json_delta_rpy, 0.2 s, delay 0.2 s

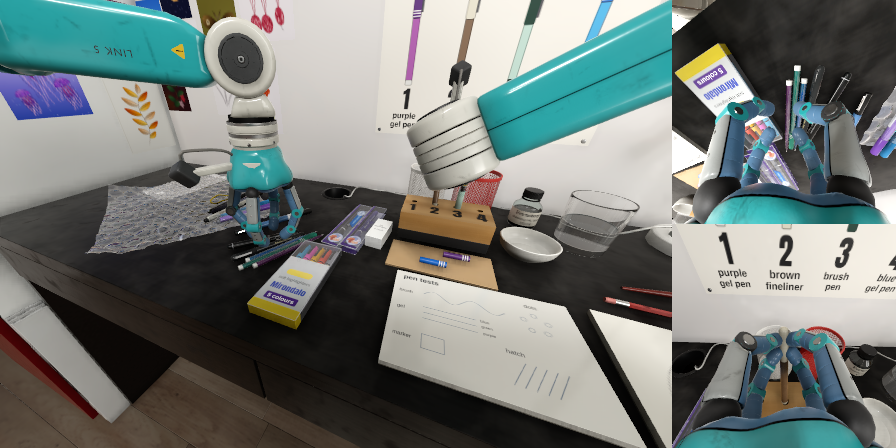R 624 -124 158, 95 -25 -20, -32 -67 -67, 9, tips 0 -11 122, 11 0 123, 0 11 122, -11 0 121. L 466 152 60, -1 1 -100, -7 100 1, 32, tips 0 23 123, 23 0 123, 0 -23 123, -23 0 123. Camera 167 11 252, 86 11 -50, 12 -99 0

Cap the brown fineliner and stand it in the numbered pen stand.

{"right": {"position": {"x": -8.5, "y": 0.6, "z": -2.1}, "rotation": {"roll": -0.2, "pitch": -4.1, "yaw": 0.1}, "grip": 0.00}}
